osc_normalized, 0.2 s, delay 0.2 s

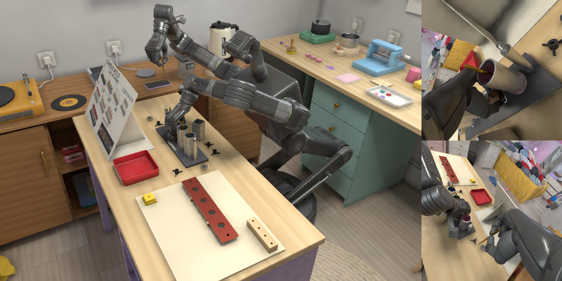R 494 -233 267, -8 11 -99, 82 58 0, 0, tips 19 36 106, 20 52 108, 6 44 67, -10 42 59, -21 41 54. L 524 -44 36, 0 22 -97, -100 0 0, 29, tips 15 -26 124, 24 -70 125, 7 -69 125, -10 -40 63, -21 -39 57. Base. Camera 1010 1127 878, -40 -72 -57, -88 48 0

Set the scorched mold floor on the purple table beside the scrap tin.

[0.000, 0.000, 0.000, 0.000, 0.000, 0.000, 1.00, 0.000, 0.000, 0.000, 0.000, 0.000, 0.000, 0.000, 0.000, 0.000, 0.000, 0.000, 0.000, 0.000, 0.000, 0.000, -0.003, 0.000, 0.068, 0.000, 0.000, 0.000, 0.73, -0.006, -0.003, 0.001, 0.000, 0.000, 0.000, 0.000, 0.000, 0.000, 0.001, -0.006, -0.014, -0.004, 0.001, -0.011, 0.000, 0.000, 0.000]
